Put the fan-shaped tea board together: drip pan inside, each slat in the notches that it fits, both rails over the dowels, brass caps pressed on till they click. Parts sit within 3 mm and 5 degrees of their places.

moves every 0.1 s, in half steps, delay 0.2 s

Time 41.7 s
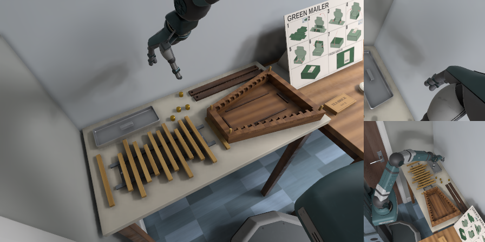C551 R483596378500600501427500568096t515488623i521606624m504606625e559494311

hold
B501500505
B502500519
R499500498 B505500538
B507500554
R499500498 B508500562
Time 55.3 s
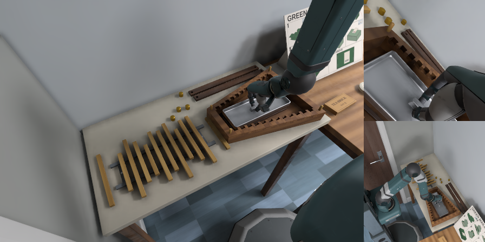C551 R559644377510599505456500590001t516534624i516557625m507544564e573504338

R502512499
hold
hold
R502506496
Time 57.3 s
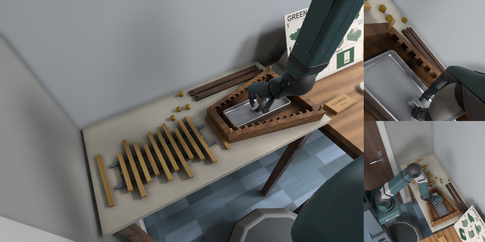C551 R559645378511599505456500590001t517534624i516556625m507544564e573505339

hold
hold
R502506499
R502510499
R502510499
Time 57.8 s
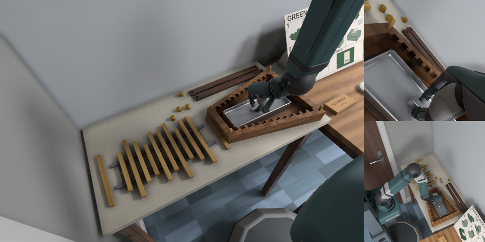C551 R560645378511599505456500590001t517534624i516556625m507544564e573505339

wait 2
R501506502t499504499i500497499
R501498502t501500500i500499500
R501486502t500498500i500502500
R501474502t500496500i500504500
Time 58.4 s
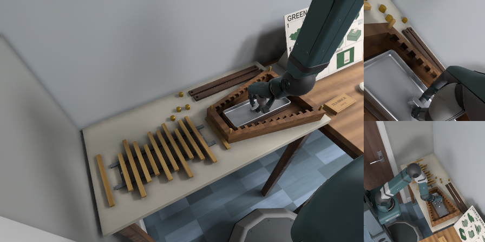C551 R560645378511599505456500590001t517534624i516556625m507544564e573505339

R502458499t499494500i499508500m500500502
R500448497t498495500i499508500m500500504
R500448500t498498500
R498456501m500498505
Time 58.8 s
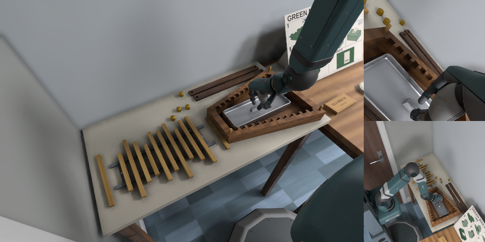C551 R560640378511599505456500590008t517529624i516560625m507544564e575501335

R500468500m500498504
R500478500m500499504
R500488500
hold
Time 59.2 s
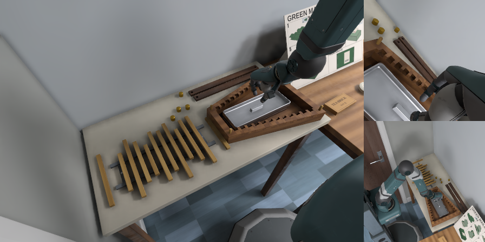C551 R560631378511599505456500590012t515527624i515566625m507542570e577493328

Rm500501502
hold
Ri500501500
Rt515505500i500508501m499500506
Rt539524492i499539497m498510531
